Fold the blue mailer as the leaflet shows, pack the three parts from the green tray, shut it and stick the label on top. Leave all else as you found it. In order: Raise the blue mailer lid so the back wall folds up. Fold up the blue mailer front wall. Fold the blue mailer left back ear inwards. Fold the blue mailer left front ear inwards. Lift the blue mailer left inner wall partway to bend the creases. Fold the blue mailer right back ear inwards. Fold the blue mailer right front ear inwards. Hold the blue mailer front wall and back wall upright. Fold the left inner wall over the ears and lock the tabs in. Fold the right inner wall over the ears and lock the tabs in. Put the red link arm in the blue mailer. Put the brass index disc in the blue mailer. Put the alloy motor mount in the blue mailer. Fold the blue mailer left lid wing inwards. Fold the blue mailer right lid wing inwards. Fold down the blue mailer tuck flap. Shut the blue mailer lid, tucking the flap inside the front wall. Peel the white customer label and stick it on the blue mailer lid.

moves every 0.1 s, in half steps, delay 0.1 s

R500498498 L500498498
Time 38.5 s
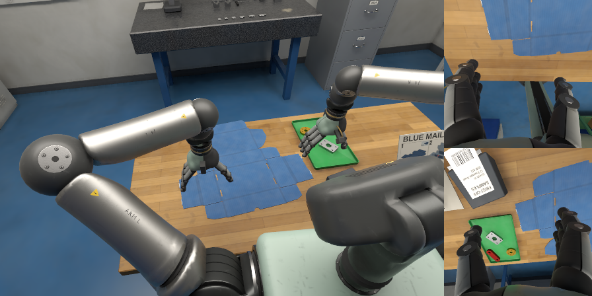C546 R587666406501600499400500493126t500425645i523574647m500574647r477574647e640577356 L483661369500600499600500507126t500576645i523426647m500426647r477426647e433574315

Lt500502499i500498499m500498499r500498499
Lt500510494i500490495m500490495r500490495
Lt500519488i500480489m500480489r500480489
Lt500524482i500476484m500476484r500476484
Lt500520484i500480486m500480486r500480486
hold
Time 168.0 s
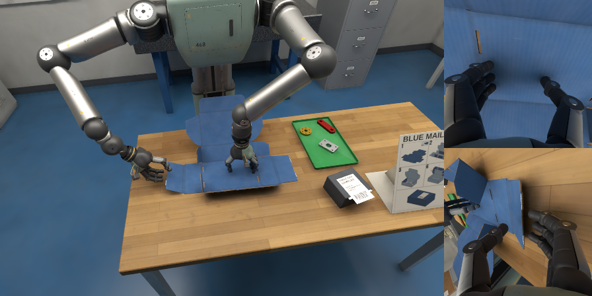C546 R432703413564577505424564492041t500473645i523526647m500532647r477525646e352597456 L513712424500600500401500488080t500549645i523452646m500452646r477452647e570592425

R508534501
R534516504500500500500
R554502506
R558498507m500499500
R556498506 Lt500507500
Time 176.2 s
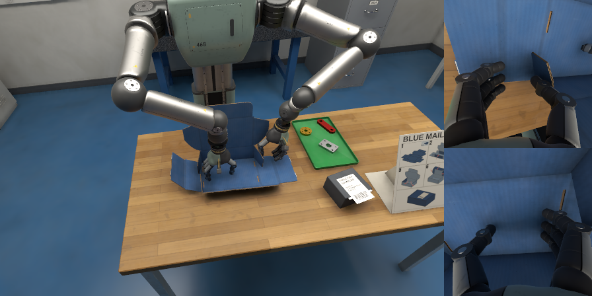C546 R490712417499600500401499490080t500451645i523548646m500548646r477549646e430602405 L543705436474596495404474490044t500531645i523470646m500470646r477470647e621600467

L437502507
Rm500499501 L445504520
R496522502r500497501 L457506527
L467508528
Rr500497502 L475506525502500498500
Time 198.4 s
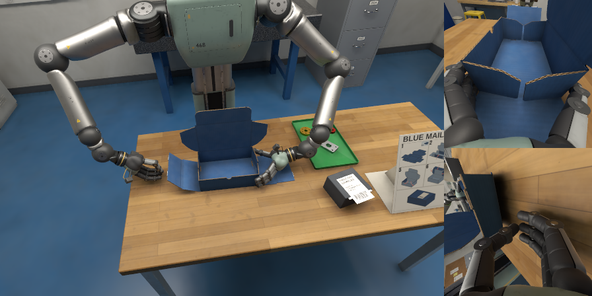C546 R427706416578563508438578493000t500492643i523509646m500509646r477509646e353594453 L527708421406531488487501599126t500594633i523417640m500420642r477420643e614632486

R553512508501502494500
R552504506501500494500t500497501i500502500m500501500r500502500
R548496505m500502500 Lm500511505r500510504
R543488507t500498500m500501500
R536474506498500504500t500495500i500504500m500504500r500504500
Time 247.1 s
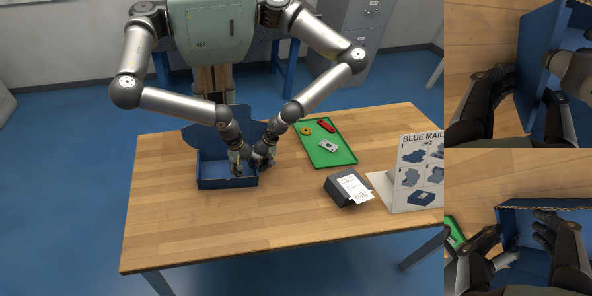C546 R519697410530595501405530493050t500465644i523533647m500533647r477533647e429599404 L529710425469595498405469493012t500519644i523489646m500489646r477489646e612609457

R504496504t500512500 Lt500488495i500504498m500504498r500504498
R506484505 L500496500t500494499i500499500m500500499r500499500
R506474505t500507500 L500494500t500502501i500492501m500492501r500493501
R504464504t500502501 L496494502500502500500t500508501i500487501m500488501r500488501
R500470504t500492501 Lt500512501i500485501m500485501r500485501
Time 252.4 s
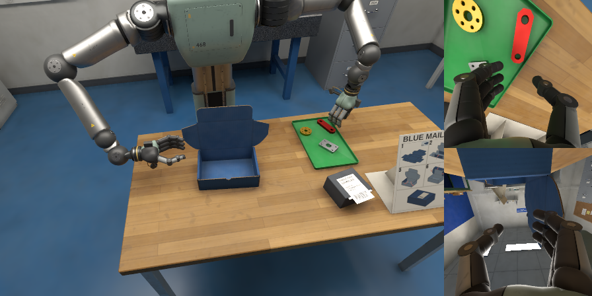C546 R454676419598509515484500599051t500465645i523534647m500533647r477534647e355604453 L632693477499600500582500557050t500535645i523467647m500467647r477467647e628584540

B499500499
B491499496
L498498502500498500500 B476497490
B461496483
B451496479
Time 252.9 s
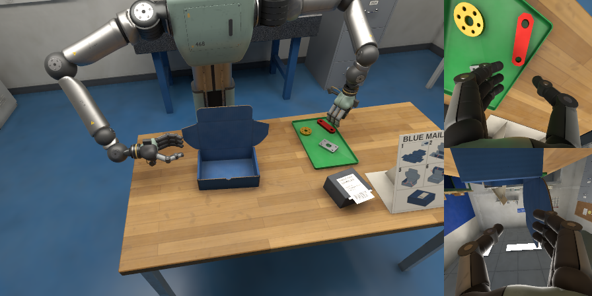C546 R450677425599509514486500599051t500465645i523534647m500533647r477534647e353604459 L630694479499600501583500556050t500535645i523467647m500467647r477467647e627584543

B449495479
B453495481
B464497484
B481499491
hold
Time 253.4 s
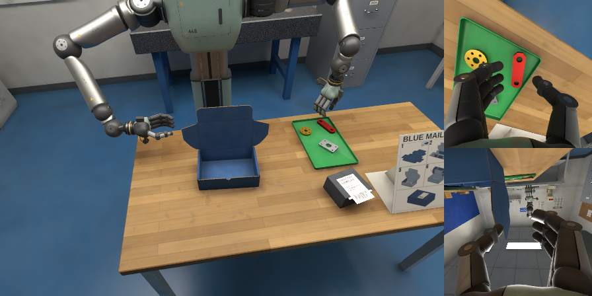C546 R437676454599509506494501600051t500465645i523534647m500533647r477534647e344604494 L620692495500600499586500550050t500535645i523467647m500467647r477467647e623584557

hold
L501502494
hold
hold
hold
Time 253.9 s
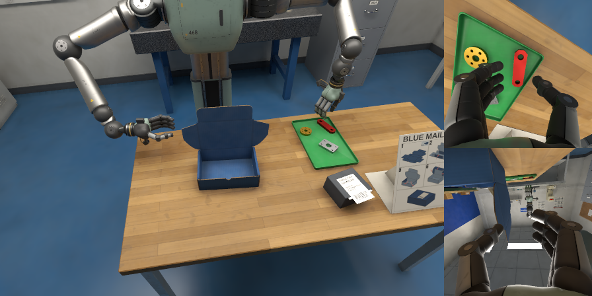C546 R438677452599509506494500600051t500465645i523534647m500533647r477534647e344604495 L621693493500600500586500550050t500535645i523467647m500467647r477467647e623584557

hold
hold
hold
hold
L500512502
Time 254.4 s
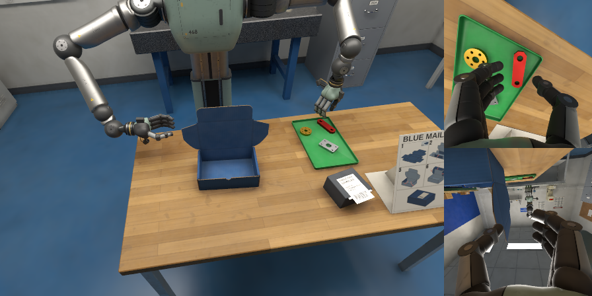C546 R438677452599509506494500600051t500465645i523534647m500533647r477534647e343604495 L621693494500600500586500550050t500535645i523467647m500467647r477467647e623584557

L500526498
L503540492500502500500
L505550493
L503554494498502498500
L502552496498502498500
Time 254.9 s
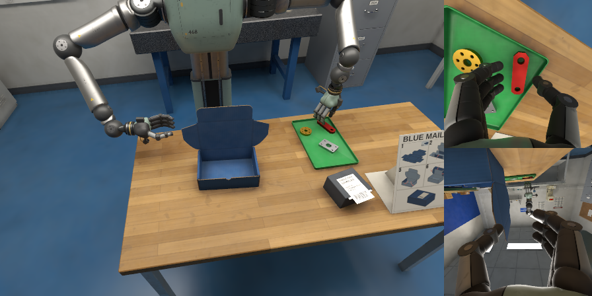C546 R438677452599509506494500600051t500465645i523534647m500533647r477534647e343604495 L622703492500600500587500549050t500535645i523467647m500467647r477467647e625584550

L500544500
L498532502e506500466
L500516502e504496480
hold
Lt500497500i500503500m500503500r500503500
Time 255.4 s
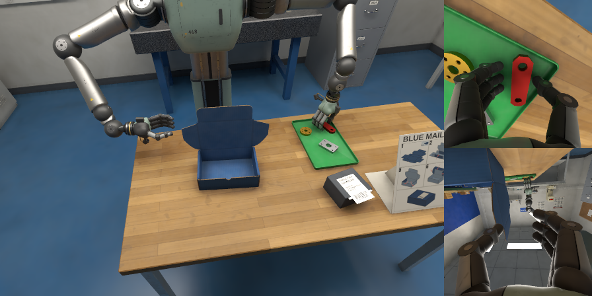C546 R438677452599509506494500600051t500465645i523534647m500533647r477534647e343604495 L621712491500600499587501549049t500535645i523467646m500468646r477468646e626584542

L500506502t500493500i500507500m500507500r500507500
Lt500490500i500510500m500510500r500510500
Lt500488500i500511500m500512500r500512500
Lt500488500i500511500m500511500r500512500
Lt500488500i500511500m500511500r500511500
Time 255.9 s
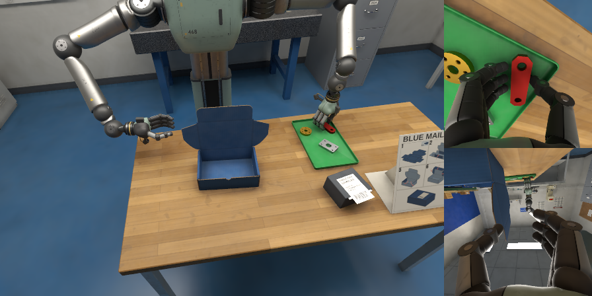C546 R438677452599509506494500600051t500465645i523534647m500533647r477534647e343604495 L622712491500600500587500549033t500528645i523477646m500477646r477477646e626584542

Lt500493500i500506500m500504500r500501500
Lt500496499i500499500m500500499
Lt500492497i500500499m500501499r500502499
Lt500488495i500503498m500504498r500505498
Lt500488496r500506498
Li500504499m500505499
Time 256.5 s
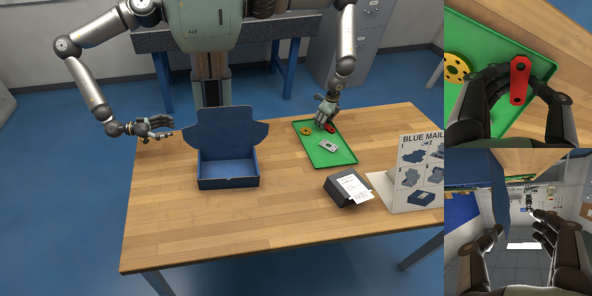C546 R438677452599509506494500600051t500465645i523534647m500533647r477534647e343604495 L622712491501600500587499549029t500526645i523480646m500480646r477480647e626584541

Lr500506499
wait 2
L500498504
L500484504
L498446500
L494410495500504500500
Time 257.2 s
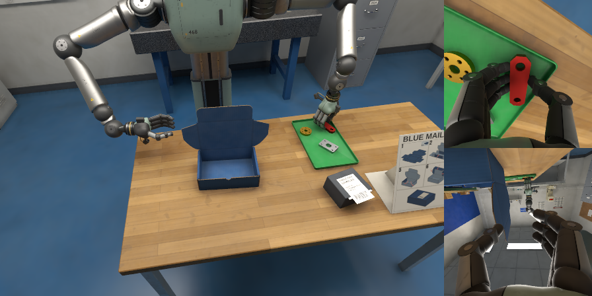C546 R438677452599509506494500600051t500465645i523534647m500533647r477534647e343604495 L622709492500600500587500549028t500525645i523479646m500480646r477480647e626584543

L475410475500522500500
L456428449500540500500
L444454427500552500500
L437474416500558500500
L435486416502560500500
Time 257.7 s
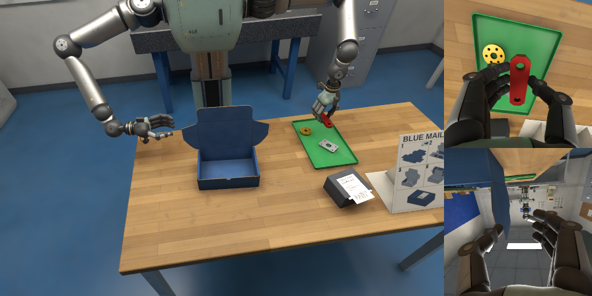C546 R438677452599509506494500600051t500465645i523534647m500533647r477534647e343604495 L612691479500600499598500518028t500525645i523479646m500480646r477480647e626582543

L433488418500562500500
L433488420500562500500
L435486420500560500500
L435486418500560500500e482500397
L435486416498560500500e474496396
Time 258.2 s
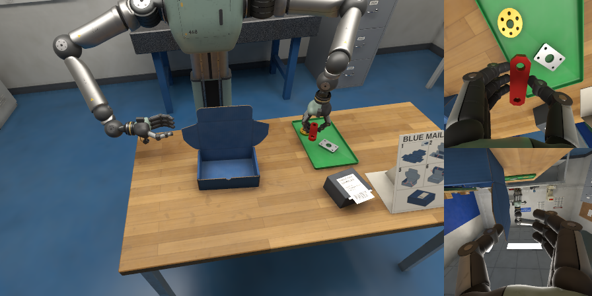C546 R438676452599509506494500600051t500465645i523534647m500533647r477534647e343604495 L593688456500600500592501461028t500525645i523479646m500480646r477480647e625586517

L435486416498562500500
L433488420500562500500
L432488422500560500500
L432488422498562500500
L425488431498566498500
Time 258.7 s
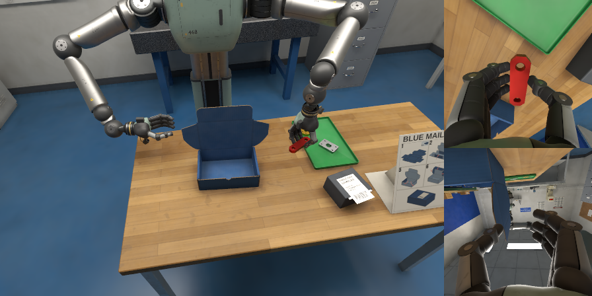C546 R438677452599509506494500600051t500465645i523534647m500533647r477534647e343603495 L575685433500600500554500416028t500525645i523479646m500480646r477480647e615585490

L414490442498572500500e439490417
L406494457500576500500e436486424
L402496473500578500500
L397498484498578500500
L394498490498578500500
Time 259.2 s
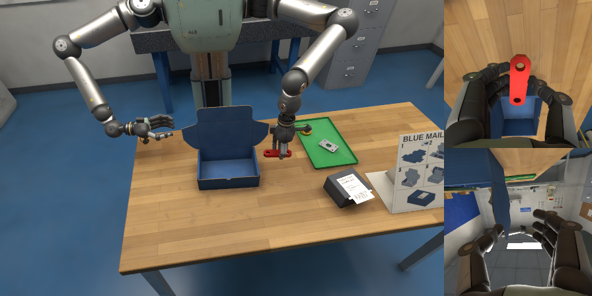C546 R438677452599509506494500600051t500465645i523534647m500533647r477534647e343603496 L549684420500600500486500401028t500525645i523479646m500480646r477480647e599583469

L396500492500580500500
L394500490500580500500
L396500490500578500500
L394500492500580500500
L396500492500580500500e406486459
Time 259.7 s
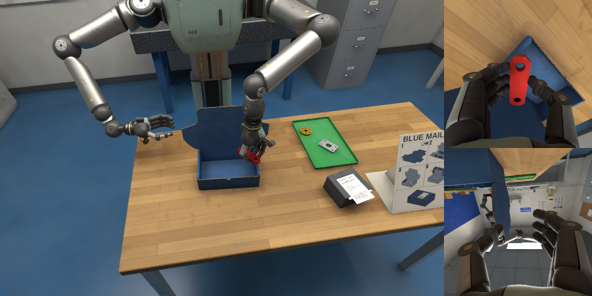C546 R438677452599509506494500600051t500465645i523534647m500533647r477534647e343603496 L520685417500600500422500438028t500525645i523479646m500480646r477480647e579582455

L398500492500578500500
L416498494498564500500
L438500497498548500500
L470498499500526500500
hold
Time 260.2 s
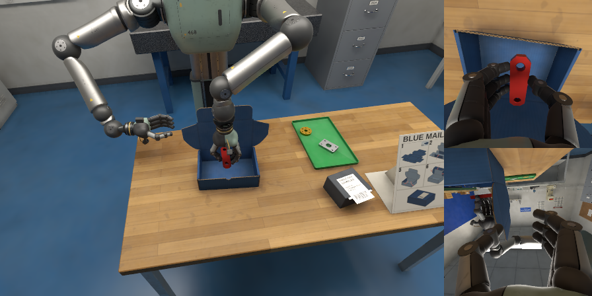C546 R437677452599509506494500600051t500465645i523534647m500533647r477534647e343603496 L497685416500600500400500492028t500525645i523479646m500480646r477480647e556579447

L504498502500500502500
hold
L500500504
L489512505500502500500
L483530508500504500500
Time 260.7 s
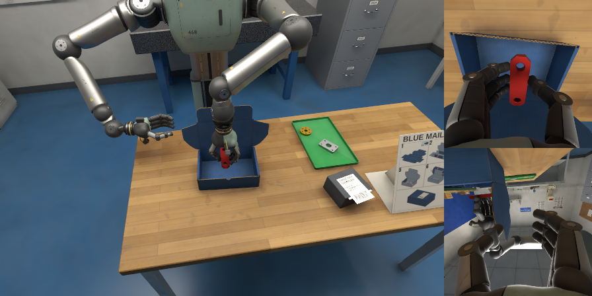C546 R438677452599509506494500600051t500465645i523534647m500533647r477534647e343603496 L497686416500600500400500493028t500525645i523479646m500480646r477480647e555579447

L487554507
L496572504
L502578502
L504576502
L502562502
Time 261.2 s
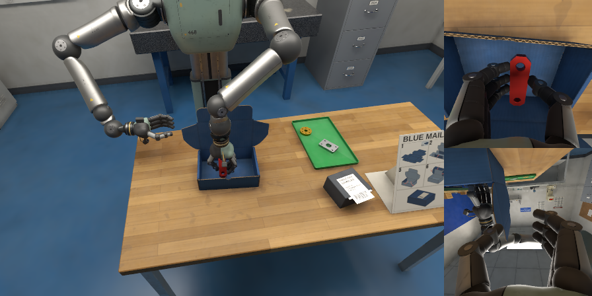C546 R438677452599509506494500600051t500465645i523534647m500533647r477534647e343603496 L494701416500600500400500495028t500525645i523479646m500480646r477480647e549590447

L502548502t500492498i500504499r500505498
L502524502t500497500i500501500m500502500r500502500
Lt500501500i500499500m500499500r500499500
hold
Lt500501500i500499500m500499500r500499500
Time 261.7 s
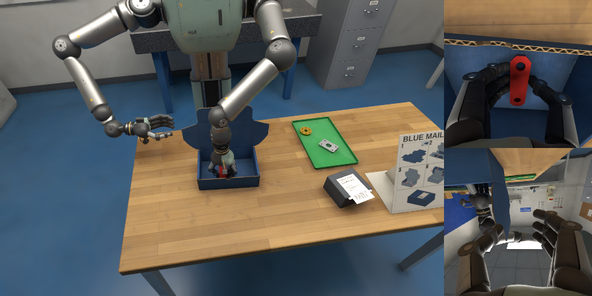C546 R438677452599509506494500600051t500465645i523534647m500533647r477534647e343603496 L494712416500600500400500495030t500527645i523479646m500479647r477479647e547597447

Li500499500m500499500r500499500
Lt500503500i500497500m500497500r500497500
Lt500507500i500492500m500492500r500492500
Lm500492500r500491500
Lt500504500i500494500
Lt500501500
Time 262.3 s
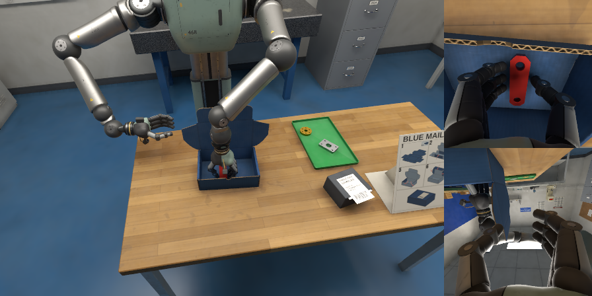C546 R438677452599509506494500600051t500465645i523534647m500533647r477534647e343603496 L494712416500600500400500495043t500532645i523471646m500471647r477471647e547597447

hold
Lm500499500
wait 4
L504498502
hold
L504498502
hold
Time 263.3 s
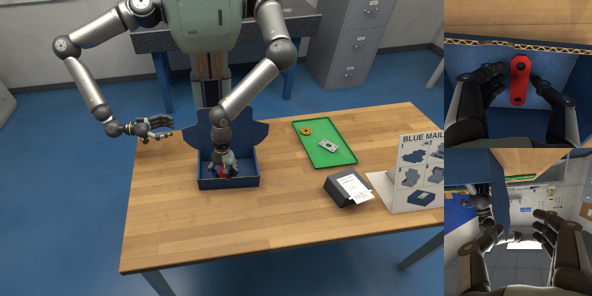C546 R438677452599509506494500600051t500465645i523534647m500533647r477534647e343603496 L494712416500600500400500495046t500533645i523469646m500469647r477469647e547597447

hold
L502474502
L502446502
L502420502
L504404502
L512396503500498500500
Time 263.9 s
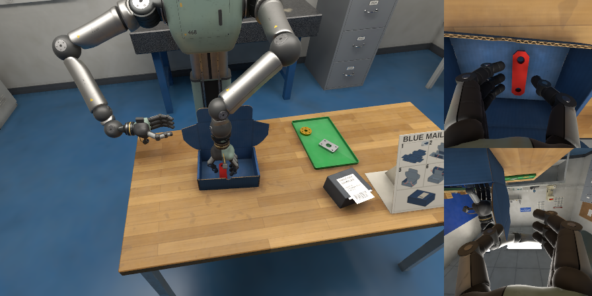C546 R438677452599509506494500600051t500465645i523534647m500533647r477534647e343603496 L494702416500600500400500495046t500533645i523469646m500469647r477469647e550590447

L530404505500492500500t500501500i500498500m500498500r500499500
L562436507502482500500t500505500i500495500m500495500r500495500
L589470510502472500500t500508500i500492500m500492500r500492500
L606490510500466500500t500511500i500489500m500489500r500489500
L610500511500466500500t500511500i500489500m500490500r500490500
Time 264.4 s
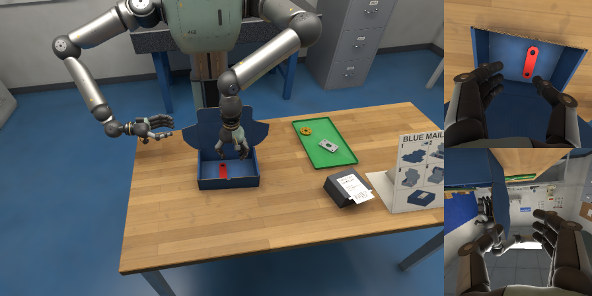C546 R438677452599509506494500600051t500465645i523534647m500533647r477534647e343603496 L506682417500600500402500482053t500536645i523466647m500465647r477465647e565578450

L607504512502468500500
L605504512500468500500i500496500e574496539
L608504510500466500500
L606504510500466500500
L605504512500466500500
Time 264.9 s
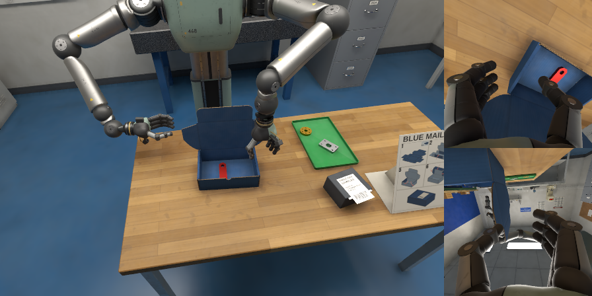C546 R437676452599509506494500600051t500465645i523534647m500533647r477534647e344603495 L536682419500600500412500452073t500546645i523455647m500456647r477456647e588577460

L605502512500468500500m500499500
L604504522500466500500
L596506537500464500500
L580510559500464500500
L566512578500464500500
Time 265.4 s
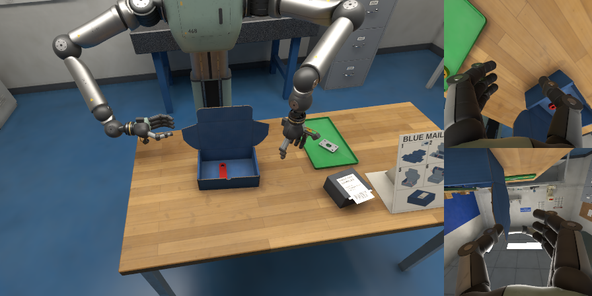C546 R438677452599509506494500600051t500465645i523534647m500533647r477534647e344603495 L564684424500600500433500426074t500547645i523455647m500455647r477456647e606579476

L554512589500464500500
L550512594500464500500
L550514594500464500500
L550514594500466500500
L550514594500466500500
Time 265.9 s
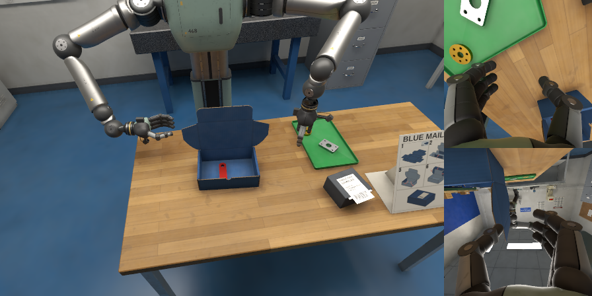C546 R438677452599509506494500600051t500465645i523534647m500533647r477534647e344603495 L580687448500600499462499407074t500547645i523455647m500455647r477456647e620582500

L550514594500464500500
L550512594502464500500
L546512592502466500500
L540512577500472500500e504508589
L528508558500480500500e498508570
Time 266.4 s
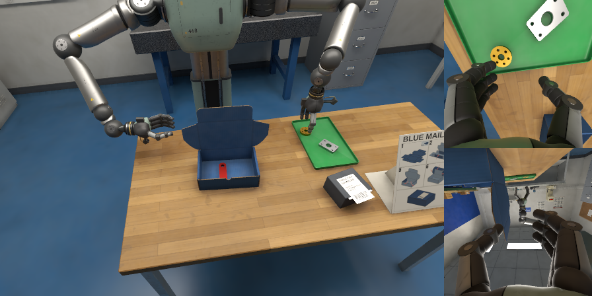C546 R438676452599509506494500600051t500465645i523534647m500533647r477534647e344603495 L593691470500600500492500400074t500547645i523455647m500455647r477456647e627583528

L515502530500490500500e498506534
L505498509
hold
hold
hold
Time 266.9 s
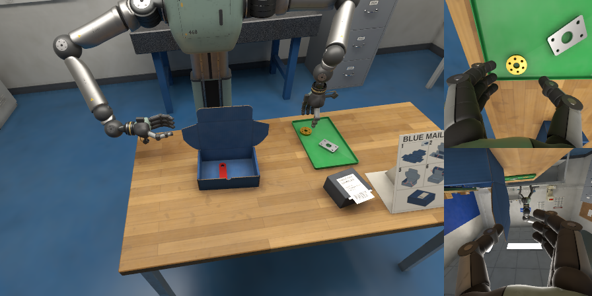C546 R438677452599509506494500600051t500465645i523534647m500533647r477534647e343604495 L598692480500600500504500400074t500547645i523455647m500455647r477456647e627585538

hold
L498498502
hold
hold
L498500502
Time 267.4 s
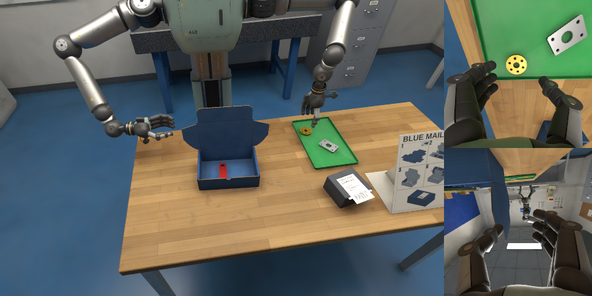C546 R438676452599509506494500600051t500465645i523534647m500533647r477534647e343604495 L598692480500600500504500400074t500547645i523455647m500455647r477456647e627585538

hold
hold
L498512502
L498528504
L496542504
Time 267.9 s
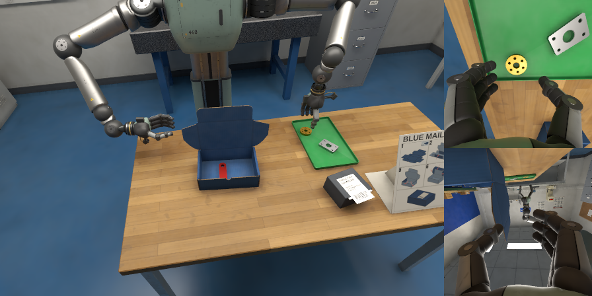C546 R438677452599509506494500600051t500465645i523534647m500533647r477534647e343604495 L598694480500600500504500400074t500547645i523455647m500455647r477456647e627585537

L495552506
L496556504
L498554504
L500544504
L500532502
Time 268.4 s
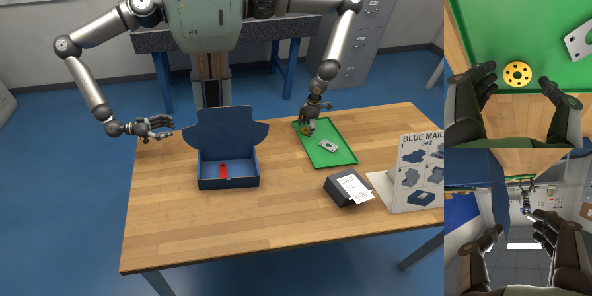C546 R438677452599509506494500600051t500465645i523534647m500533647r477534647e343604495 L597709481500600500504500400074t500547645i523455647m500455647r477456647e627587529

L498516500
L500504502
Lt500497500i500504500m500504500r500504500
Lt500493500i500507500m500507500r500507500
L500504502t500490500i500510500m500510500r500510500
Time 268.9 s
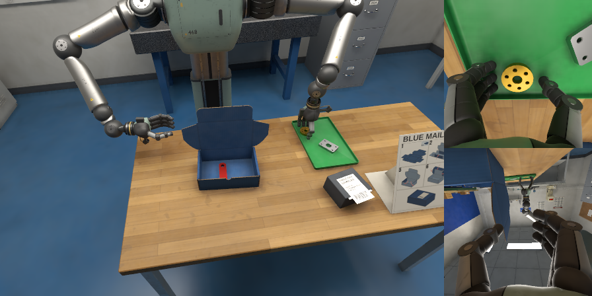C546 R438677452599509506494500600051t500465645i523534647m500533647r477534647e343604495 L597712481500600501504501400072t500546645i523456647m500456647r477456647e626588526

Lt500488500i500512500m500512500r500512500
Lt500488500i500512500m500512500r500512500
Lt500488500i500512500m500512500r500512500
Lt500499499i500499500m500501500r500499500
Lt500496499i500498500m500503500r500498500
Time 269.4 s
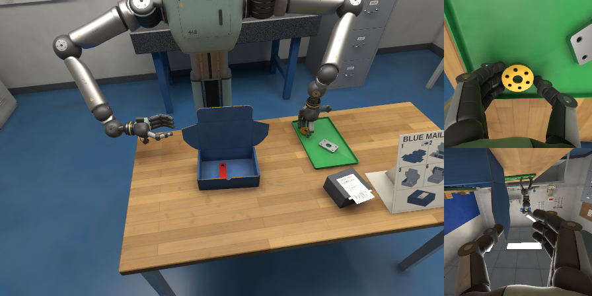C546 R438677452599509506494500600051t500465645i523534647m500533647r477534647e343604495 L597712481500600500504500400053t500535646i523471647m500465647r477470647e626588526

Lt500492498i500499499m500506499r500498500
Lt500490498i500503499m500507499r500501500
Lt500488498i500505500m500510499r500504500
Li500504500m500511499
Lr500505500
hold
Li500504500m500509500r500502500
L500500504
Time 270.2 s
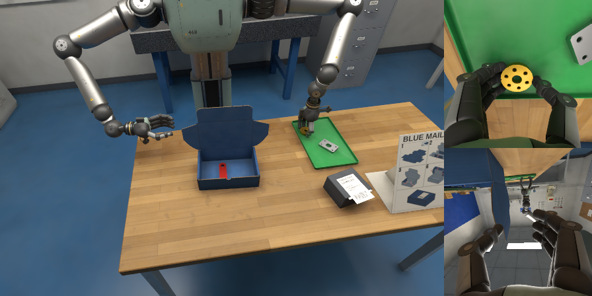C546 R438677452599509506494500600051t500465645i523534647m500533647r477534647e343604495 L597712481500600500504500400051t500533645i523471646m500464646r477471646e626588526

L500492504
L500466502i500503499m500510499r500502499
L500426500m500513498
L490408485
L476416459
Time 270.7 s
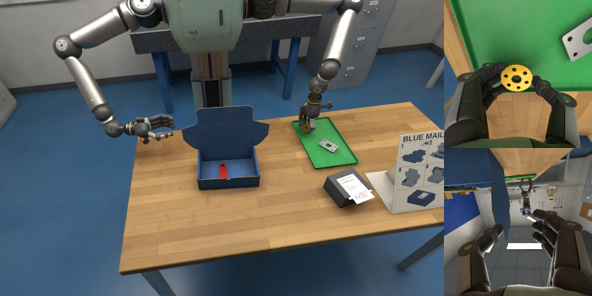C546 R438677452599509506494500600051t500465645i523534647m500533647r477534647e343604495 L597707481500600500504500400051t500532645i523471647m500464647r477472646e627586531

L465438434
L457462417
L454476408
L454484412
L453484414
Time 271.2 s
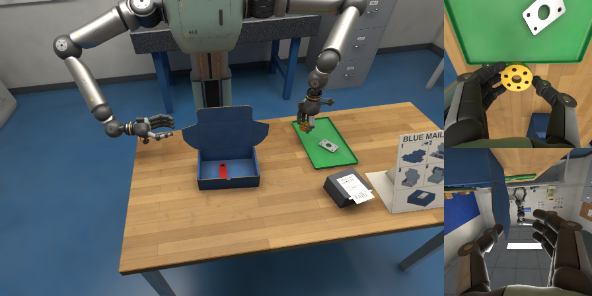C546 R438677452599509506494500600051t500465645i523534647m500533647r477534647e343604495 L587690462500600500504500400051t500533645i523471646m500464647r477472646e625585516

L454482412
L453482414
L452484412e456496408
L447484413e450494410
L441484419e447494417
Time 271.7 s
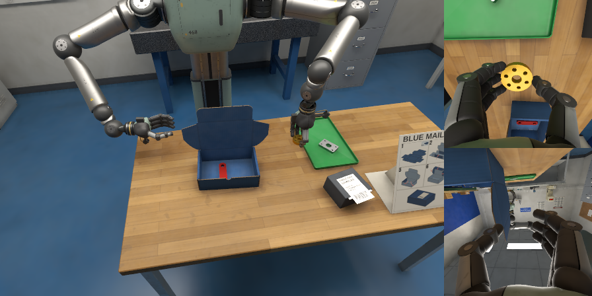C546 R438676452599509506494500600051t500465645i523534647m500533647r477534647e343603496 L574686438500600500504500400051t500533645i523471646m500464647r477472646e616585490

L429488434498500500500e443498421
L417490454
L406494473
L401498489
L398498494e434492440
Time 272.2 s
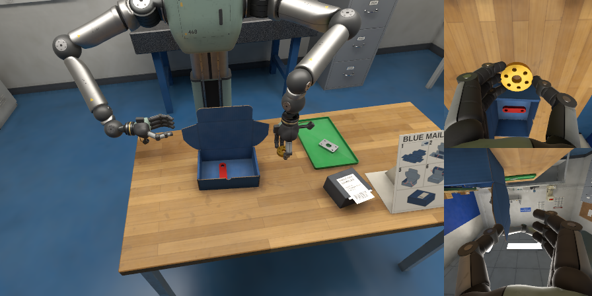C546 R438677452599509506494500600051t500465645i523534647m500533647r477534647e343603495 L553684422500600500504500400051t500533645i523471646m500464647r477472646e600585470

L398498498e430482444
L399498501
L399500501
L401502501
L400498499e412488456
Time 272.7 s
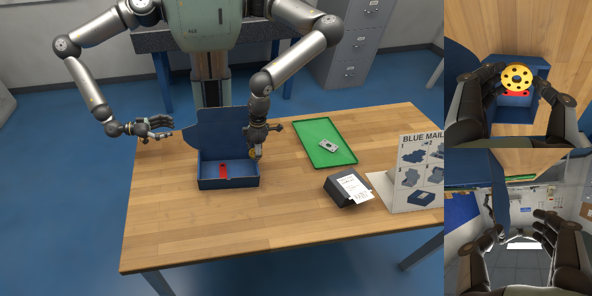C546 R438677452599509506494500600051t500465645i523534647m500533647r477534647e344603495 L525684421500600500504500400051t500533645i523471646m500464647r477472646e582584457

L399498501e410484462
L400498499e409500467
L411498502e420510477
L429498502e432508482
L458498501i500504498m500513497r500501500
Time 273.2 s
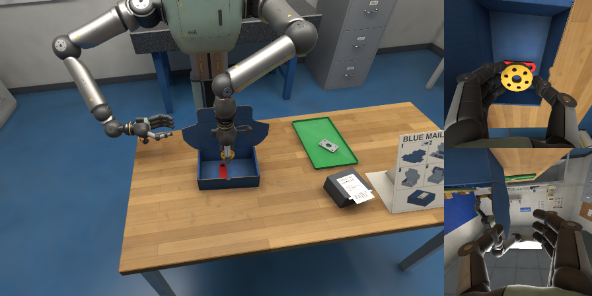C546 R437677452599509506494500600051t500465645i523534647m500533647r477534647e343603496 L497685420500600500504500400051t500533645i523471646m500464647r477472646e558584448

hold
L500498502
hold
hold
hold
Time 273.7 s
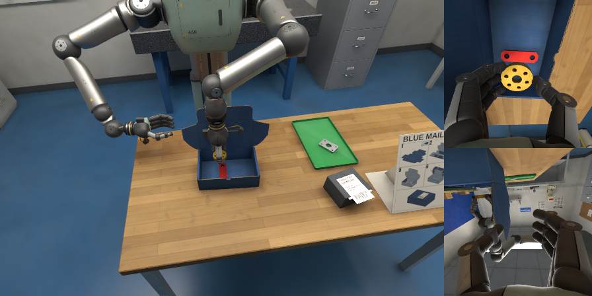C546 R438677452599509506494500600051t500465645i523534647m500533647r477534647e343603496 L491685420500600500504500400051t500533645i523472645m500464647r477472646e553584447

hold
L504496500
hold
hold
hold
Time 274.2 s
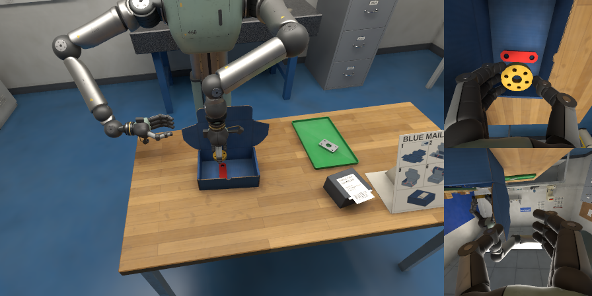C546 R438677452599509506494500600051t500465645i523534647m500533647r477534647e343603496 L491685420500600500504500400051t500533645i523472645m500464647r477472646e553584447

L486502500e476494495
L468508498500498500500e455488493
L458520495e444502494
L458538493
L476556497498500500500
